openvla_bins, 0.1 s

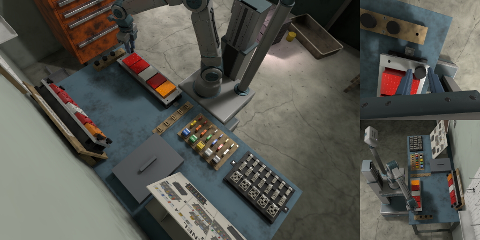R -260 -377 1088, -4 47 88, 43 -79 44, 31. Base. Camera 873, 5 -47 -88

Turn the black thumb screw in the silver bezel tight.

128 128 128 127 148 167 27 128 128 128
